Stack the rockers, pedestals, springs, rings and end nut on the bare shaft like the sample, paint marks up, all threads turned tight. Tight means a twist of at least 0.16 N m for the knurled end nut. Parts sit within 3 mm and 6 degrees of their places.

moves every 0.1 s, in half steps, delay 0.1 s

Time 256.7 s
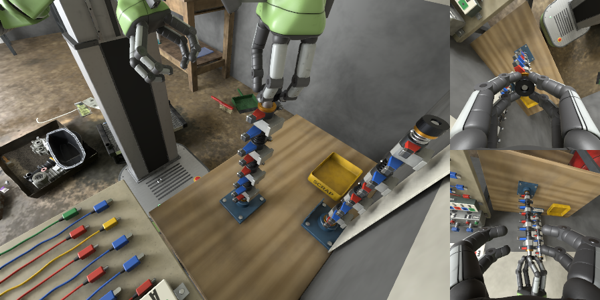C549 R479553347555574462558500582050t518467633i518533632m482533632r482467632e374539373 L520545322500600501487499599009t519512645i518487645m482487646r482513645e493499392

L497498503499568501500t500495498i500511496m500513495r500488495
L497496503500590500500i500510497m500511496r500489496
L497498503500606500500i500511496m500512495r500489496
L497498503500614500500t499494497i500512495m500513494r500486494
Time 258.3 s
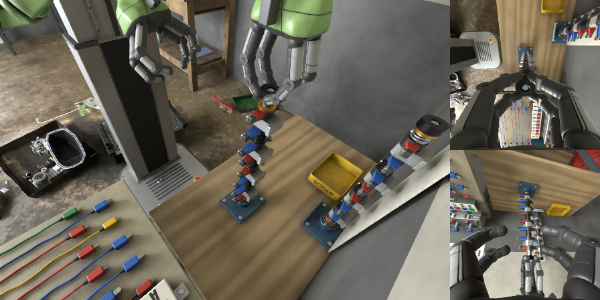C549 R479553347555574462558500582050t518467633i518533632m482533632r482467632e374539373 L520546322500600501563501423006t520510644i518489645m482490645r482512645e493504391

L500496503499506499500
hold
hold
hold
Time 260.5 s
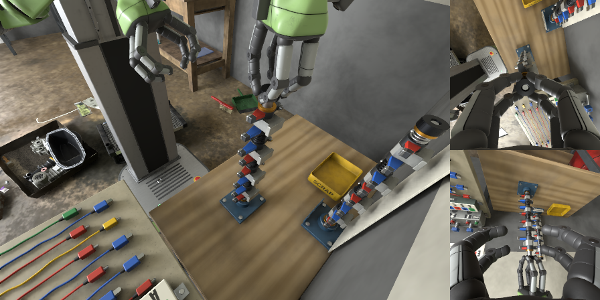C549 R479553347555574462558500582050t518467633i518533632m482533632r482467632e374539373 L520546322500600500531500405005t520509644i518488645m482491645r482512645e493504391

Li500511496m500509496r500489496
Li500510496m500508496
L500496503500504500500r500490496
L500496503500514500500t498497499
L500494503500520500500
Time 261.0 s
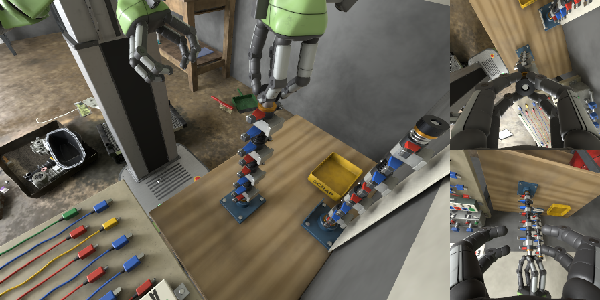C549 R478553347555574462558500582050t518467633i518533632m482533632r482467632e374539373 L520546322500600501526501404006t520509645i518487645m482490645r482512646e493504391

L500496503500516500500
hold
Lt498498499i500509497m500506497r500491497
Li500508497m500505498r500492497
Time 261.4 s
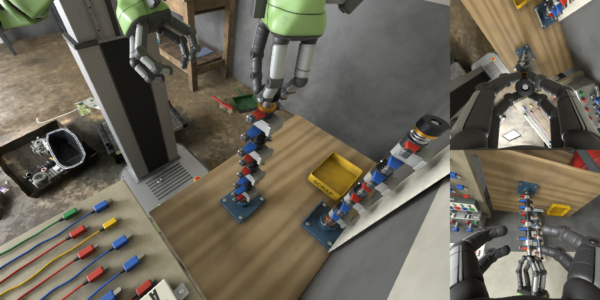C549 R479553347555574462558500582050t518467633i518533632m482533632r482467632e374539373 L520546322500600501518501402006t520509645i518487645m482491645r482512646e493505391

Lt499499499i500507497m500504498r500493497
L500494503t499507501i500498499m500496500r500502499
Lt499522502i500482501m500479502r500518501
L500494503t499531502i500472501m500468501r500528501
L500494506500500500500t499526501i500473501m500469501r500526501
L500484506i500484500m500482500
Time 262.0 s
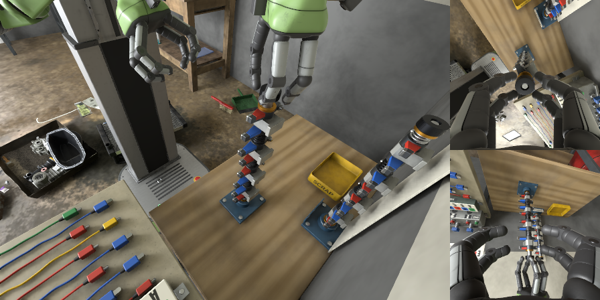C549 R478553347555574462558500582050t518467633i518533632m482533632r482467632e374539373 L520545322500600500518500402039t519529647i518473647m482474647r482526647e493504391

L500468503499500501500m500493500
L486456497498502504500r500503500
L468454494498502510500
L440462485496502520500
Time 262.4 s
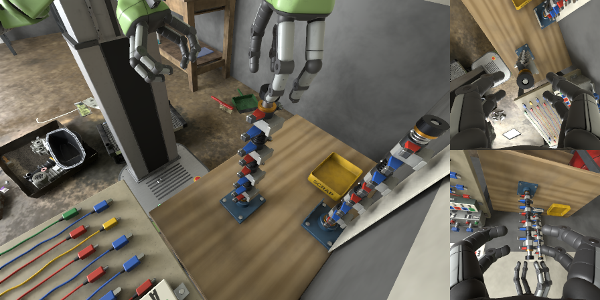C549 R479553347555574462558500582050t518467633i518533632m482533632r482467632e374539373 L519539322499600500518500402069t519543647i518458647m482457647r482542647e493500391

L419476480496502525500
L415490478496502528500
L424498480496502525500
L443502485496500520500
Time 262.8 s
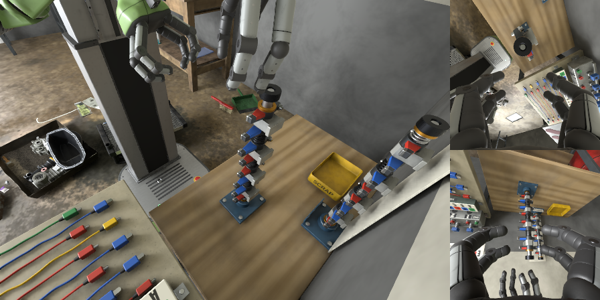C549 R478553347555574461558500582050t518467633i518533632m482533632r482467632e374539373 L502534317481598497516500401069t519543647i518458647m482457647r482543647e491494389

L462502491498500513500
L482500498498500507500
hold
hold
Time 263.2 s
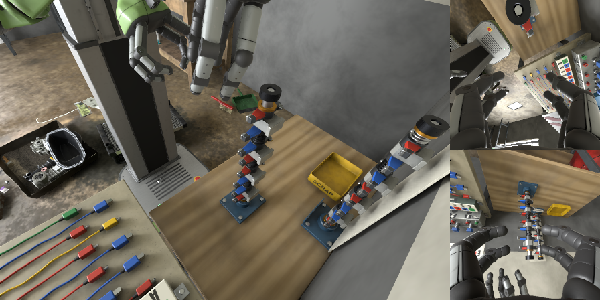C549 R478553347555574462558500582050t518467633i518533632m482533632r482467632e374539373 L495534315474596496516500401069t519543647i518458647m482457647r482543647e490494389

hold
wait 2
L500502503
hold
hold
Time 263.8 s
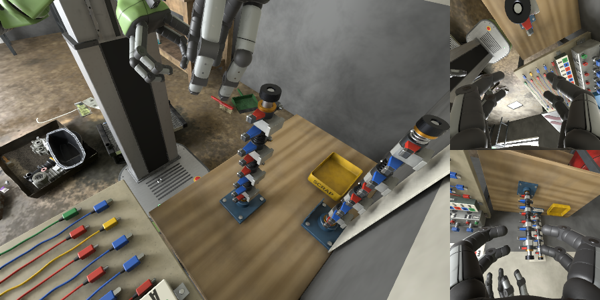C549 R478553347555574462558500582050t518467633i518533632m482533632r482467632e374539374 L495535315473596496516500401069t519543647i518458647m482457647r482543647e490494389

hold
R490490495501508501500t500502499i500499500m500499500r500501500e510510499 L504506513500508500500t500495500i500505500m500505500r500495500
R481482488503518503500t500504498i500495499m500495499r500505499e521510499 L509518524500518500500m500510500
R473470476505532506500t500503499i500498499m500498499r500502499 L517532542499528499500t500495500i500505500m500505500
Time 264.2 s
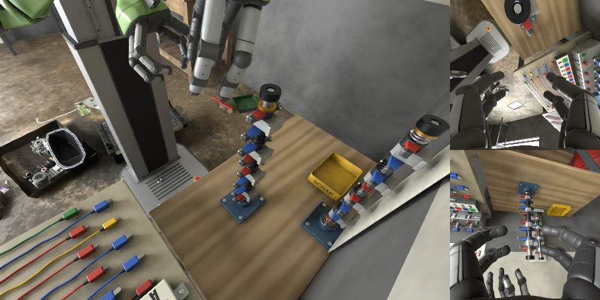C549 R477552346553575460561500580049t518468632i518532632m482532632r482468632e376540374 L496536316473596497512500401065t519540647i518459647m482459647r482541647e490496390

R469460463508542509500i500498499m500498499r500502499 L523544555499538499500t500495500i500505500m500505500r500495500
R472458447512554513500t500505498i500492497m500492497r500508497 L527560570501544499500t500495500i500505500m500503500r500495500
R484458433515562513500t500498501i500498499m500498499r500502499 L529572582503546500500t500498500i500502500r500498500
R513466423519564512500t500499500i500501500m500501500r500499500 L529582587501536504500t500494499i500509499m500511498r500491499
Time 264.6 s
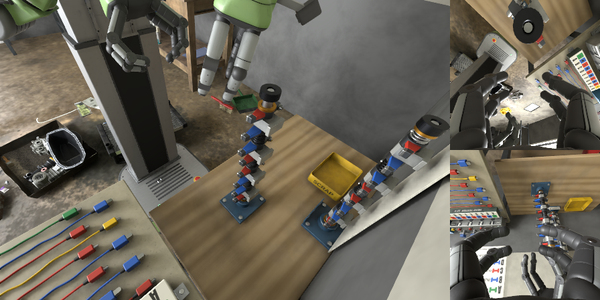C549 R471545336533581452583499556038t518472630i518526630m482527630r482473630e390536375 L500546328474597504485500401053t519534647i518465647m482465647r482535647e490504398

R543480422522562509500t500498500 L525590589501520507500t500499500i500502500m500501500r500498500
R571492426524558508500e642444456 L512592581504490513500m500499500
R589498437524556505500 L499588566505464517500
R597496451525554501500 L490574545504446519500
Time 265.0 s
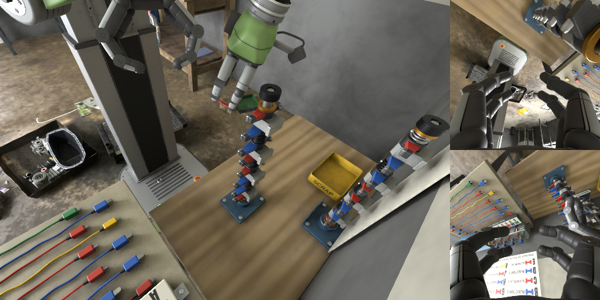C549 R480542321507590458599500516043t518470630i518529630m482529630r482471630e418524367 L504565345468594506480499402048t519533647i518468647m482468647r482532647e489517412

R595494467526552498500e617424447 L482562528502436520500i500499500e488552555
R593488485527556494500 L480558516499432523500
R589488499527560491500 L481562512495432527500
R584490515526564487500 L486570505490434528500
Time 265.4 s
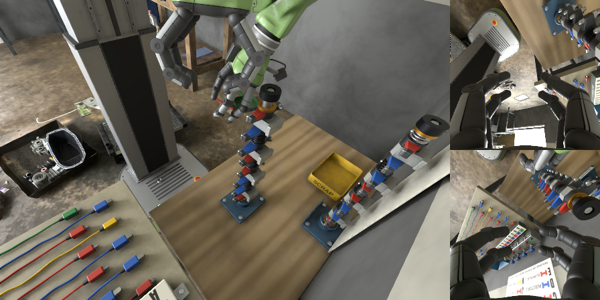C549 R500541315493597476597501476043t518470630i518529630m482529630r482471630e440506357 L501578350455588488525500403050t519533647i518467647m482467647r482533647e486527424

R577496524525564485500 L489580500486436526500
R565504527520558484500e543470479 L489576497486444521500e482532533
R553508525516550485500e530494486 L487564495487452515500
R537508520512538486500 L489544497490462510500
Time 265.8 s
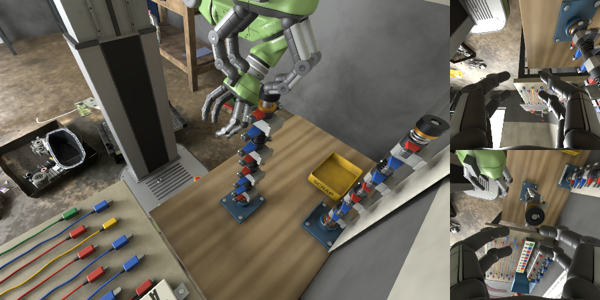C549 R515542320494600495578501437043t518470630i518529630m482529630r482471630e450498352 L499593349451578461563501422050t519533647i518467647m482467647r482533647e480535434

R522506515507526490500 L490528498493474504500
R511500509505514493500 L494512497496486501500
hold
hold
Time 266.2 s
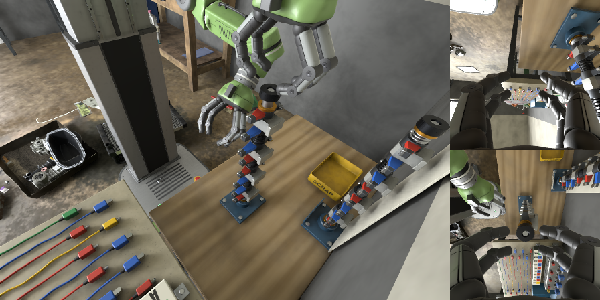C549 R520543322499600500567501426043t518470630i518529630m482529630r482471630e451498352 L497599348455574450574500433050t519533647i518467647m482467647r482533647e477537437

hold
hold
hold
R497498500 L494498500
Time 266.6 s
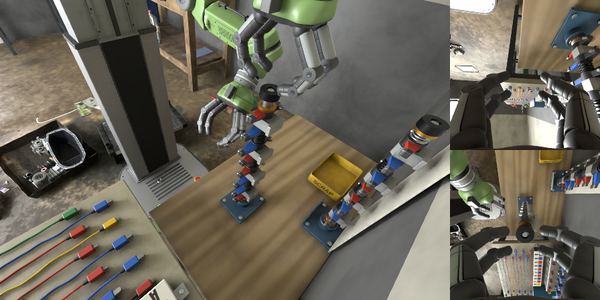C549 R520543322500600500567501425043t518470630i518529630m482529630r482471630e451498352 L497599348455574450575500434050t519533647i518467647m482467647r482533647e477537438

hold
hold
hold
R496516501499498499500t500507500i500496500m500496500r500504500
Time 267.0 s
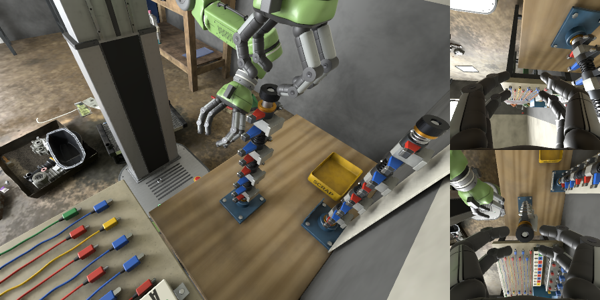C549 R520543322500600500567500425043t518470630i518529630m482529630r482471630e451498352 L497599348455574450575500433050t519533647i518467647m482467647r482533647e476537438

R494530500t500513500i500490500m500490500r500510500
R494534500t500513500i500488500m500488500r500512500
R497524500i500488500m500488500r500512500
R499512501t500504500i500495500m500495500r500505500
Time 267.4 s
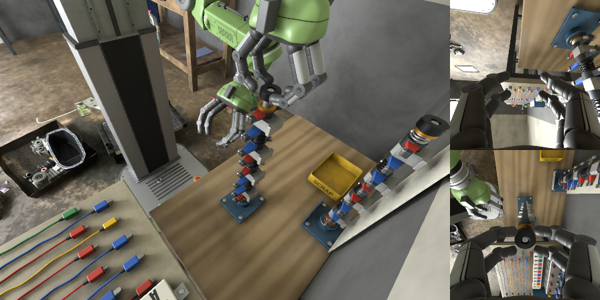C549 R520548322500600500567500426021t518483630i518520631m482520631r482480631e450502352 L497599348455574450575500433050t519533647i518467647m482467647r482533647e476537438

R499504501t500492500i500495500m500495500r500505500
Rt500495499i500496498m500496498r500504498
Rt500500497i500491495m500491495r500509495
Rt500508496i500487492m500488492r500513492
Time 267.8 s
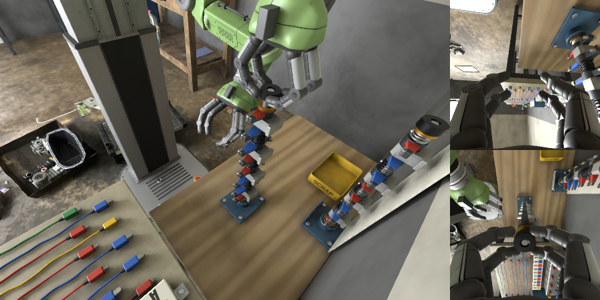C549 R520550322500600500567500426019t518480629i518515630m482514630r482485630e450503352 L497599348455574450575500433050t519533647i518467647m482467647r482533647e476537438

R496498501500498500500t500508496i500485491m500487492r500515491
R496498501500492500500t500506497i500484490m500485491r500517490
R496498501500486500500t500506497i500483489m500484490r500518489
R496498501500480500500t500508496i500481487m500483488r500520487
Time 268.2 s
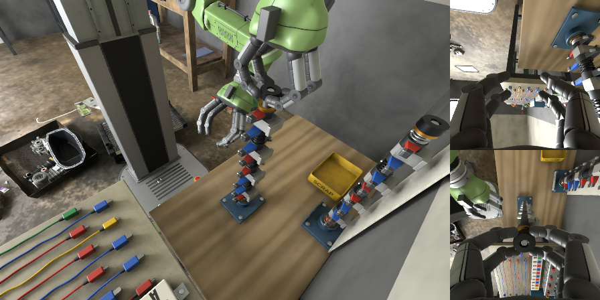C549 R520550322500600500570500428015t518483628i518514630m482513629r482485630e450503352 L497599348455574450575500433050t519533647i518467647m482467647r482533647e476537438

R496498501500478500500
R496498501499478499500
R496498501499478499500
R496498501500478500500
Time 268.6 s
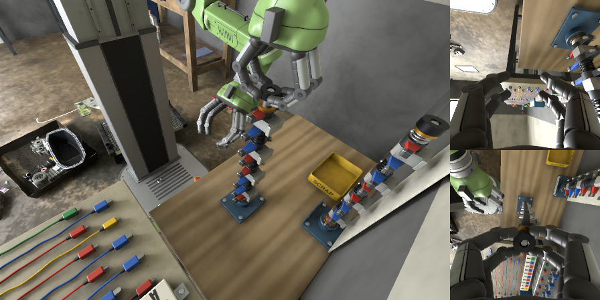C549 R520550322500600500580499440015t518483628i518514630m482513629r482485630e450504352 L497599348455574450575500433050t519533647i518467647m482467647r482533647e476537438

R496498501500476500500
R496498501500472500500
R496498501500468500500
R496498501500466500500
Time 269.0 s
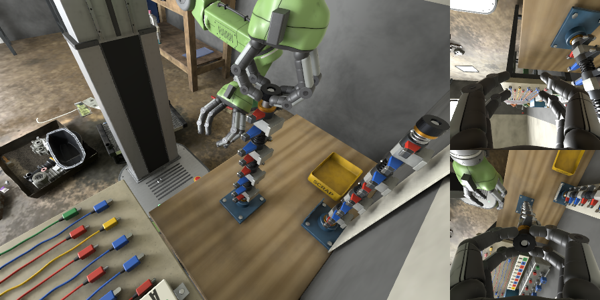C549 R520550322500600500588500453015t518483628i518514630m482513629r482485630e451504352 L497599348455574450575500433050t519533647i518467647m482467647r482533647e476537438

R496498501500462500500
R496498501500454500500
R496498501500446500500
R496498501500436500500
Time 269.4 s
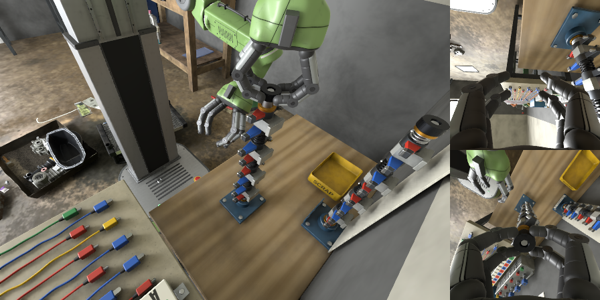C549 R520550322500600500599500486015t518483628i518514630m482513629r482485630e451506352 L497599348455574450575500433050t519533647i518467647m482467647r482533647e476537438

R496496501500426500500
R494496500500410500500
R494496500499396499500e500504500
R494496500499388499500e497496500 Le501504499
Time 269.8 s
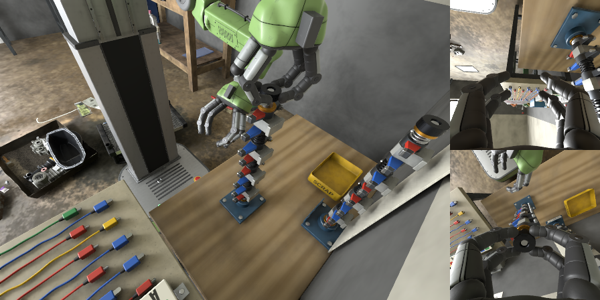C549 R520550322500600500593500537015t518483628i518514630m482513629r482485630e452508351 L497599348455574450575500433050t519533647i518467647m482467647r482533647e476537438

R494498500500388500500
R494498500500388500500e503500497 L497500500
R496496498500388500500
R496496498500386500500e503500497
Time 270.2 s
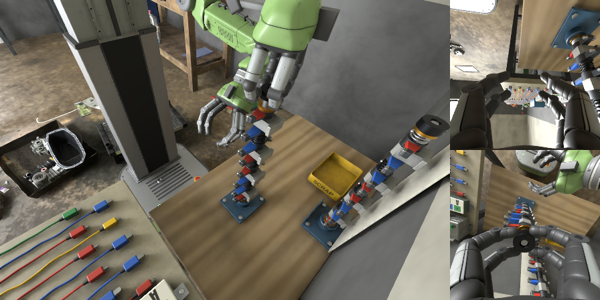C549 R520550322500600500538500592015t518483628i518514630m482513629r482485630e451508352 L497599348455574450575500433050t519533647i518467647m482467647r482533647e476538438

R496498498500386500500e503498497
R496498498500388500500e501496499
R496498498500388500500e501498499
R497498497500388500500e501500499
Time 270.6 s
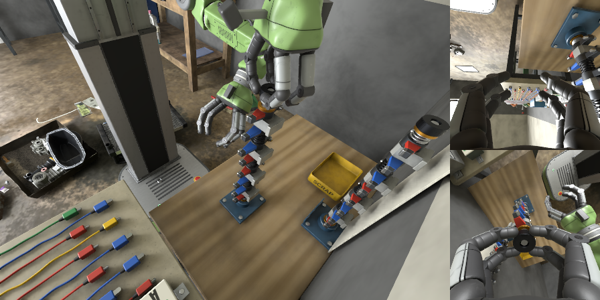C549 R520549322499600500460499592015t518483628i518514630m482513629r482485630e452508351 L497599348455574450575500433050t519533647i518467647m482467647r482533647e477537438

R497498497500388500500e501498499
R497496497500388500500e501498499
R499498499500388500500e501502499
R499498499501388499500
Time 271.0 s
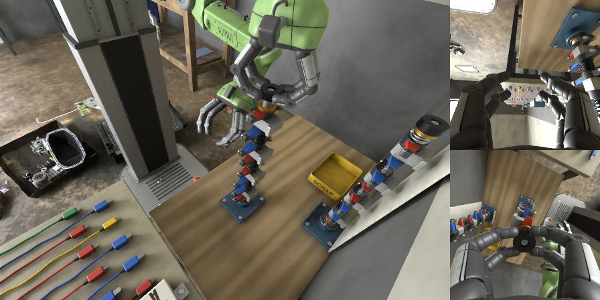C549 R520549322499600500406499534015t518483628i518514630m482513629r482485630e452507351 L497599348455574450575500433050t519533647i518467647m482467647r482533647e477537437

R499496499501390499500
R499498499499406499500
R499498499499426499500
R499498499500458500500
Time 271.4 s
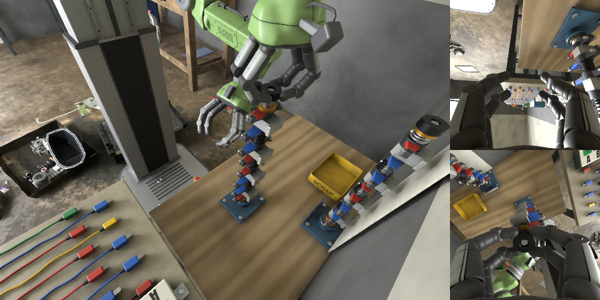C549 R520549322500600500409500459015t518483628i518514630m482513629r482485630e452511351 L497599348455574450575500433050t519533647i518467647m482467647r482533647e477537437

hold
R500498500500498500500
hold
Rt500506498i500485491m500486492r500515491
R500498500500504500500t500502499i500495497m500495497r500506497
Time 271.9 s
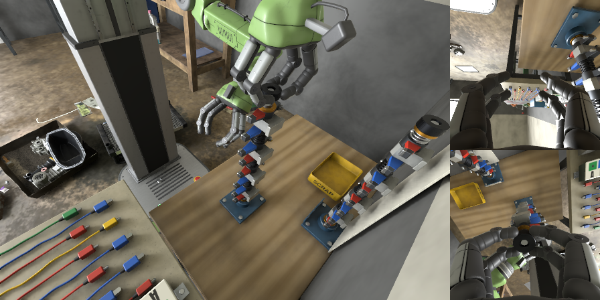C549 R520549322500600500412500452015t518483628i518514630m482513629r482485630e453511351 L497599348455574450575500433050t519533647i518467647m482467647r482533647e477537437

R500498500500514500500t500499500i500501500m500501500r500499500
R500498500500540500500t500498500
R499498499500570500500t500497500i500502500m500502500r500498500
R497498500500596500500t500497500i500503500m500502500r500497500
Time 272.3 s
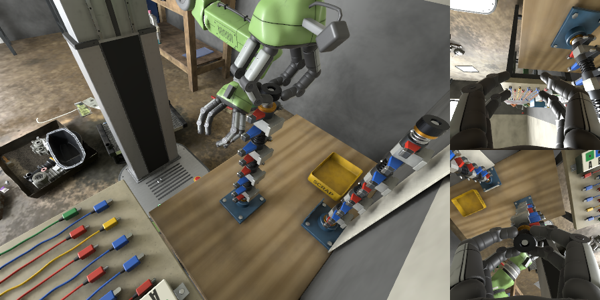C549 R520549322499600500403499476018t518482628i518515630m482515629r482485630e452510351 L497599348455574450575500433050t519533647i518467647m482467647r482533647e477537437

R497498500500614500500i500504500m500503500r500496500
R497498500500620500500i500503500m500503500
R497498500500620500500i500501500
R499498501499620499500i500501500
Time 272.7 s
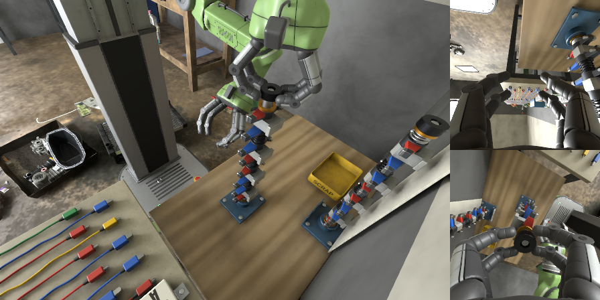C549 R520549322499600500412499547023t518480628i518519630m482518630r482481630e451506351 L497599348455574450575500433050t519533647i518467647m482467647r482533647e477537438

R497498503499618499500t500500501i500501500m500502500r500499500
R497498503500618500500e499484499
R497498500500618500500t500500501i500501500e503494497
R497498500500620500500t500500502m500501501r500499501
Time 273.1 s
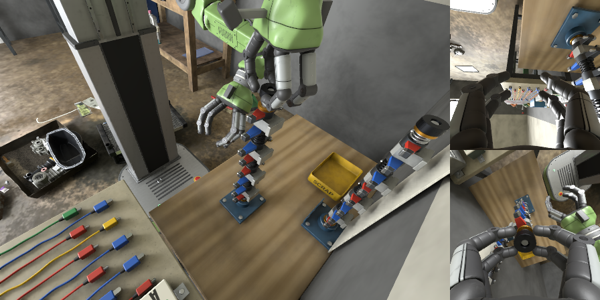C549 R520549322500600500478500598024t518480629i518520630m482519630r482480630e450501352 L497599348455574450575500433050t519533647i518467647m482467647r482533647e476537438

R499500501500620500500i500501501m500501501e499494501
R499498501501620499500e500500500
R499498501501620499500e500504500
R497498500500620500500e500500500
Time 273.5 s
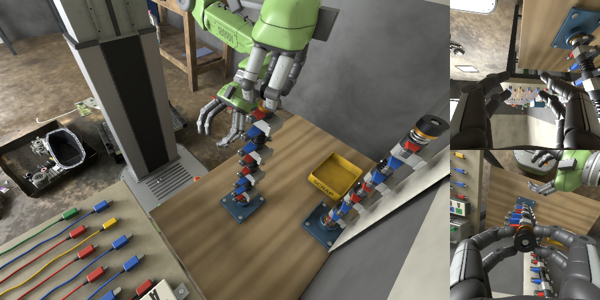C549 R520549322500600500560500580025t518480630i518521631m482520631r482479631e450501352 L497599348455574450575500433050t519533647i518467647m482467647r482533647e476538438

R496500501500618500500t500499500e500500500
R497498503500620500500e500502500
R499498501500620500500e500502500
R499498501500620500500e501500499
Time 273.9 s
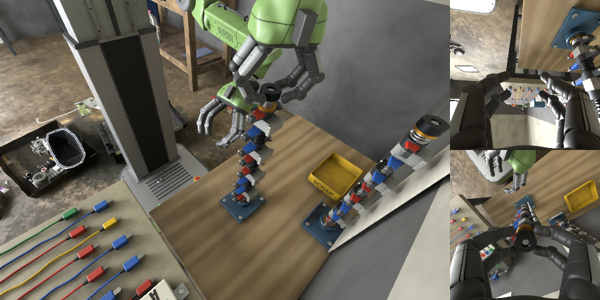C549 R520549322500600500600500496026t518479630i518521631m482520631r482479631e450501352 L497599348455574450575500433050t519533647i518467647m482467647r482533647e476538438

R497500500500620500500e500500500
R497500500500620500500e500502500
R497498500500620500500e500500500
R499498501500620500500e500500500
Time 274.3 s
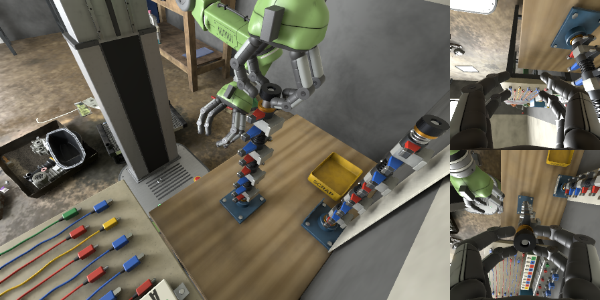C549 R520549322500600500570500429026t518479630i518521631m482520631r482479631e450501352 L497599348455574450575500433050t519533647i518467647m482467647r482533647e476538438

R499498501499618499500e500502500
R497498503499618499500e499500501
R496498501500616500500e500500500
R497498500500602500500
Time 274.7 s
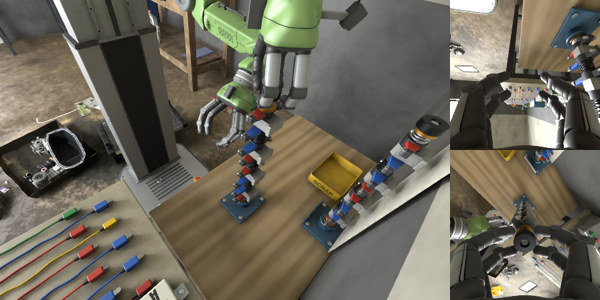C549 R520549322500600500482500402026t518479630i518521631m482520631r482479631e450500352 L497599348455574450575500433050t519533647i518467647m482467647r482533647e476538438

R497500500500580500500e501500499 Le501500499
R499498501499544499500
R497500500500516500500
hold
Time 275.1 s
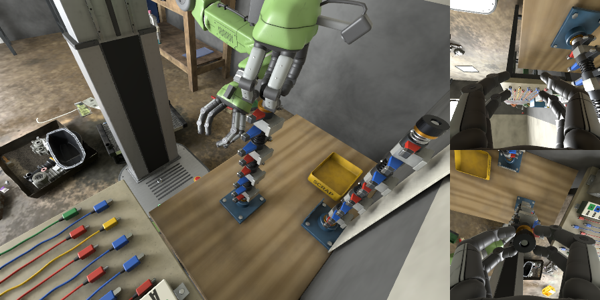C549 R520549322500600499448499415026t518479630i518521631m482520631r482479631e450500352 L497599348455574450575500433050t519533647i518467647m482467647r482533647e476538438

hold
R497498503500496500500t500503500i500497500m500497500r500503500
R497498503500492500500t500505500i500495500m500495500r500505500
R499498501500488500500i500495500m500495500r500505500
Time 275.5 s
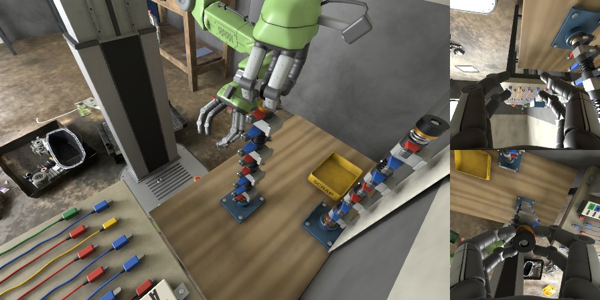C549 R520549322499600500449499414021t518481630i518519631m482518631r482481631e450500352 L497599348455574450575500433050t519533647i518467647m482467647r482533647e476538438

R497500500500482500500t500504500i500495500m500495500r500505500
R497498500499458499500i500496500r500504500
R496498501500430500500t500503500r500501500
R496498501500406500500t500499500i500497499m500498499r500504498
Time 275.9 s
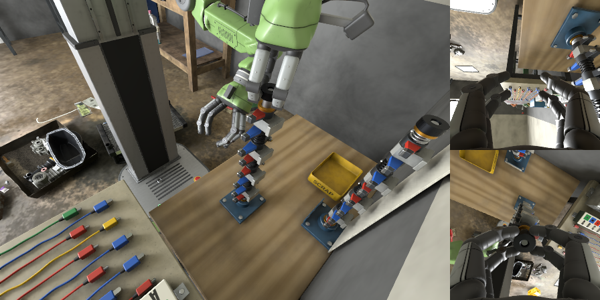C549 R520549322500600499477499403014t518485631i518514631m482514631r482485631e450502352 L497599348455574450575500433050t519533647i518467647m482467647r482533647e476538438

R497500500500392500500t500502498i500493496m500493496r500508495
R496500501500386500500t500505496i500488493m500488493r500513493
R496498501500384500500t500506496r500513493
R496498501500382500500
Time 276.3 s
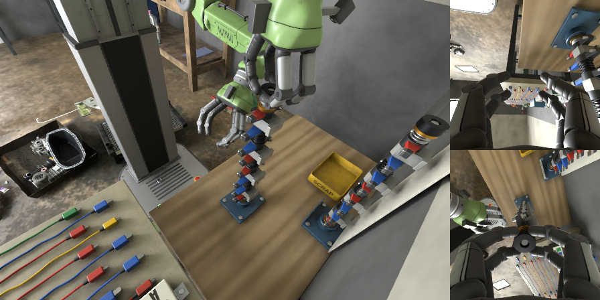C549 R520549322500600499544499410012t518485630i518513630m482514630r482486630e451504352 L497599348455574450575500433050t519533647i518467647m482467647r482533647e476538438

R496498501500382500500r500511494
R496498501500384500500e504504496
R497496500501382501500
R497498500501382501500e504498496
